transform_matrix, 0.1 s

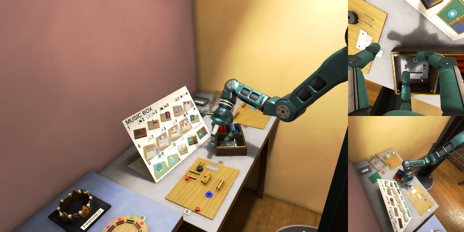R 349 -377 75, 15 -2 -99, -77 -62 -10, 68, tips 0 -64 155, 27 15 152, -27 16 153. Base. Camera 727 496 734, -17 -86 -48, -96 25 -10
matrix: 0.616 -0.774 0.149 0.349 -0.781 -0.625 -0.018 -0.377 0.107 -0.105 -0.989 0.075; gripper: 0.068; thumb: 0.000 -0.064 0.155; index: 0.027 0.015 0.152; middle: -0.027 0.016 0.153
base: 0.000 0.000 0.000

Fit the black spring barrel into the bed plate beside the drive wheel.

matrix: 0.589 -0.788 0.181 0.386 -0.803 -0.595 0.023 -0.352 0.090 -0.159 -0.983 0.081; gripper: 0.073; thumb: 0.000 -0.073 0.154; middle: -0.026 0.016 0.152
